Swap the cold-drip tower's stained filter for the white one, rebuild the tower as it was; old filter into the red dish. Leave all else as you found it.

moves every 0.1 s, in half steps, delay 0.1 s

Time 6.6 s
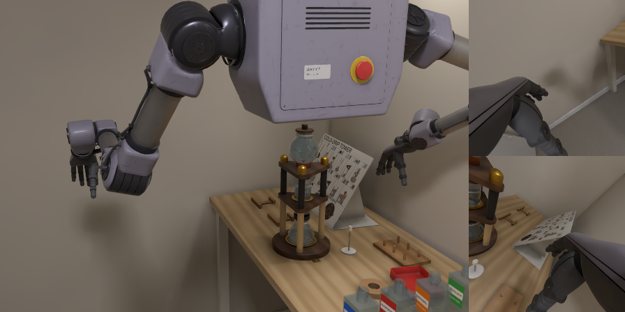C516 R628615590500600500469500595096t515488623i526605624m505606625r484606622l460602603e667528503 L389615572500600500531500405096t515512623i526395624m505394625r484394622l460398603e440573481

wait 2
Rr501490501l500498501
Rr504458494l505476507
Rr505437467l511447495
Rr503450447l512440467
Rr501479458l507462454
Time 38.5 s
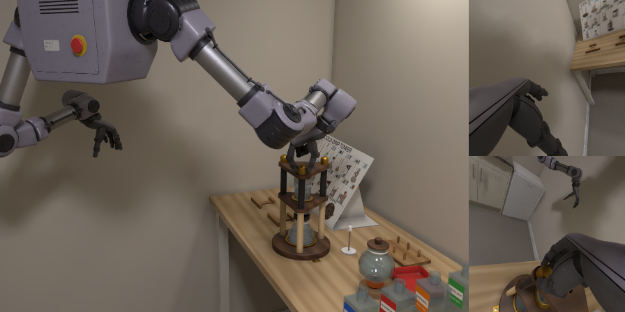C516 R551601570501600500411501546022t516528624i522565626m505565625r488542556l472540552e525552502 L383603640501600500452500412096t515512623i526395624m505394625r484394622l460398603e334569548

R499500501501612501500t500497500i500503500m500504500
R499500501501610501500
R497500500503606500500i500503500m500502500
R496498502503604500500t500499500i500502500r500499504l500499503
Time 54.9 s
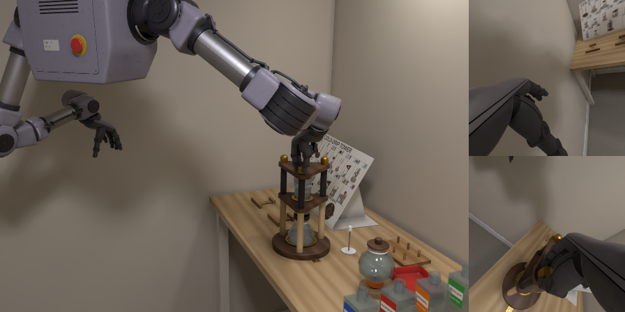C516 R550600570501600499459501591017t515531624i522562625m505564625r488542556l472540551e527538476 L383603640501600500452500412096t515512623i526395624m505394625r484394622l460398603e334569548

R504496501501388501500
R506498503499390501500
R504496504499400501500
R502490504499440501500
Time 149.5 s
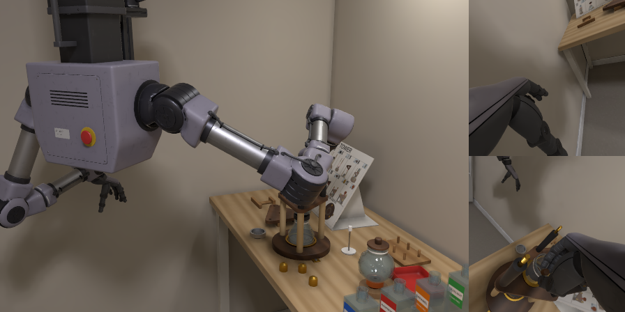C516 R558614583500600500447500585011t516534623i522561625m505560625r489540565l473538559e539584493 L383656640501600500452500412096t515512623i526395624m505394625r484394622l460398603e334621548

Rt500504499i500498499m500498499r500500497l500500498
Rr500500497l500500498
Rl500500498
Rr500500497l500500498
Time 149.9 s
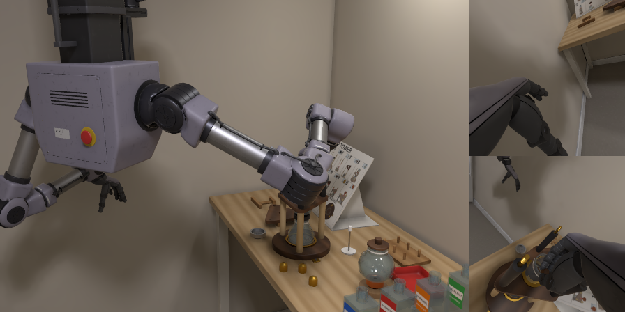C516 R558613583500600500447500585007t516536623i522559625m505558625r489540561l473538556e539584493 L383656640501600500452500412096t515512623i526395624m505394625r484394622l460398603e334621548

hold
Ri500497500r500501498l500501498
R500498503
R497494506
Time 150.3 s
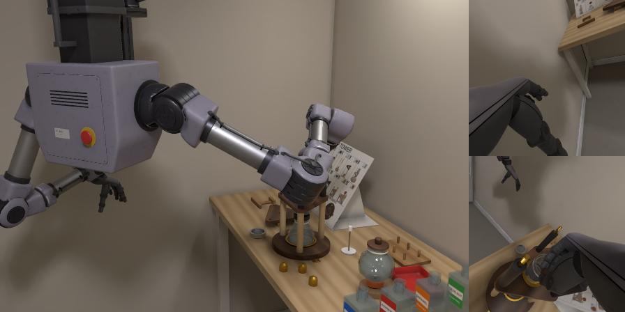C516 R558613583500600500447500585007t516536623i522559625m505558625r489540558l473538553e539584493 L383656640501600500452500412096t515512623i526395624m505394625r484394622l460398603e334621548

R495488511m500497499r500501499l500501499
R489482517
R486476523t500505499i500497499r500501499l500501499
R485470522r500501499l500501499
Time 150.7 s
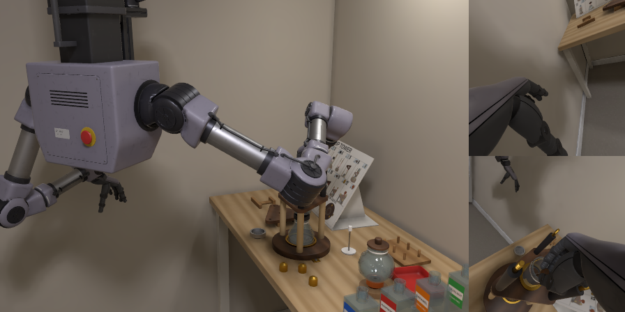C516 R557611585500600500447500585007t516536623i522559625m505558625r488542557l472539552e539586496 L383656640501600500452500412096t515512623i526395624m505394625r484394622l460398603e334621548

R491462516499500499500
R493452510i500496499m500497499
R497444506
R499442501i500497499
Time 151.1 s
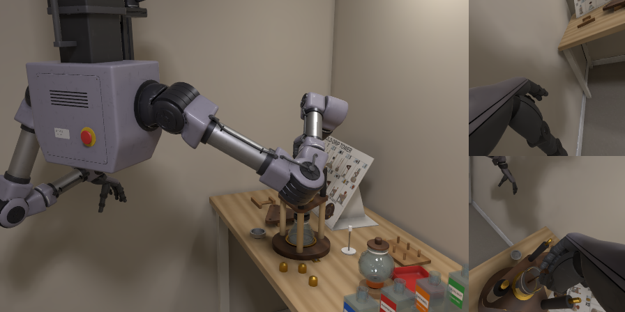C516 R555604589500600500447500585006t515537623i521558625m505558625r488543556l472540551e539587502 L383656640501600500452500412096t515512623i526395624m505394625r484394622l460398603e334621548

R501446499
R500452500
R500464500
R500478500
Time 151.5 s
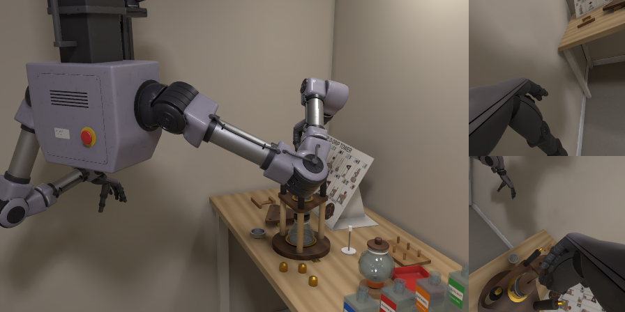C516 R555593589500600500447500585006t515537623i521558625m505557625r488543556l472540551e542583505 L383656640501600500452500412096t515512623i526395624m505394625r484394622l460398603e334621548

R500490500
hold
hold
hold
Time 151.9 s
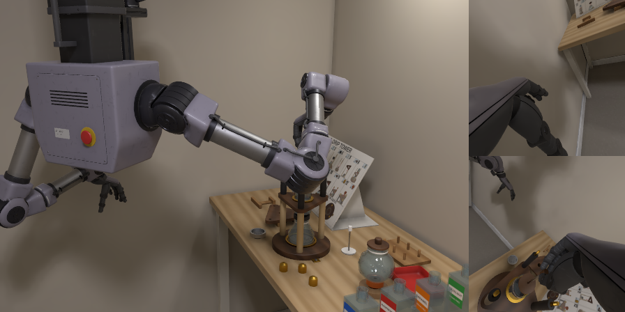C516 R555589589500600500447500585006t515537623i521558625m505557625r488543556l472540551e542582506 L383656640501600500452500412096t515512623i526395624m505394625r484394622l460398603e334621548

R500490500500506500500
R500480500500514500500
R507466498499524499500
R517460497497534497500
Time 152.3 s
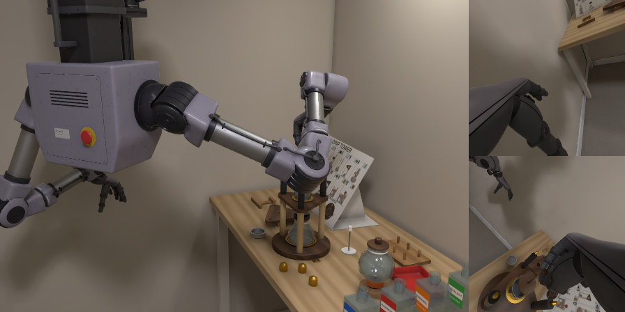C516 R555587589500600500451500587006t515537623i521558625m505557625r488543556l472540551e543581505 L383656640501600500452500412096t515512623i526395624m505394625r484394622l460398603e334621548

R528462496496538499500
R535468492496538499500
R541476489494538497500t501505498i500498499
R546482486494540497500
